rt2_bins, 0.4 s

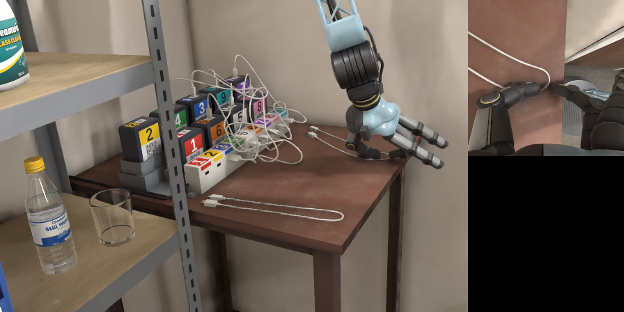R 372 -301 9, -17 -42 -89, -98 12 13, 18, tips 0 -22 158, 30 125 157, 0 20 160, -30 125 157. Base. Camera 191 822 484, 43 -82 -37, -90 -43 -9

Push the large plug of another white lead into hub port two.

0 136 196 128 129 129 128 223 128 128 128 128 128 128 128 128 128 128 128 128 128 128 128
